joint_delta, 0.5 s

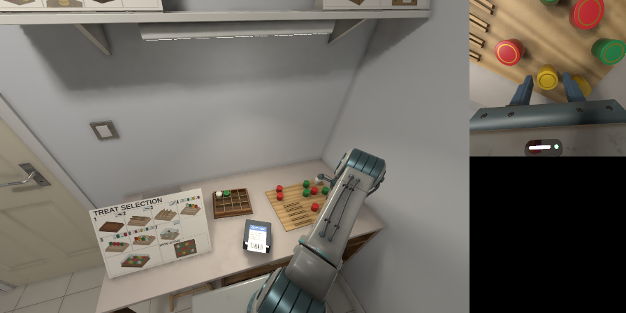R joints 55 66 4 72 -6 42 -88, 443 -495 49, 0 0 -100, 63 -77 0, 50. Torso joints 594. Base. Head -14 40. Camera 6 129 855, 74 -19 -64, -24 -97 0

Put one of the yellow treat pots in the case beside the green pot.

R500500500500500498500463 B500500500
